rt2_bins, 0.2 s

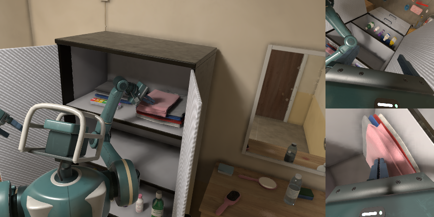R 397 -447 1286, 10 -82 -56, -6 55 -83, 4. L 363 187 1213, 11 -62 -78, 61 66 -44, 110. Camera -732 6 1799, 83 -38 -41, -38 -92 8

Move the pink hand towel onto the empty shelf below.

0 117 145 129 108 132 129 199 128 128 128 128 128 128 0
